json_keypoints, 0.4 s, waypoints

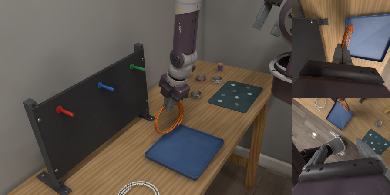R 344 -30 408, 6 43 -90, 94 -33 -9, 94. L 470 262 162, 34 6 -94, -92 -18 -34, 6. Camera -236 680 691, 78 -37 -51, -47 -88 -8
{"right": {"points": [336.2, -81.1, 515.8, 290.3, -11.0, 412.8, 397.5, -48.4, 402.6]}, "left": {"points": [429.7, 254.8, 275.0, 458.4, 260.0, 157.9, 482.1, 264.7, 166.7]}}

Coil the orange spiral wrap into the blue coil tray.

{"right": {"points": [336.1, -81.3, 515.8, 290.3, -11.1, 412.7, 397.5, -48.5, 402.7]}, "left": {"points": [312.4, 231.9, 190.8, 351.8, 238.8, 77.2, 369.7, 242.3, 85.4]}}
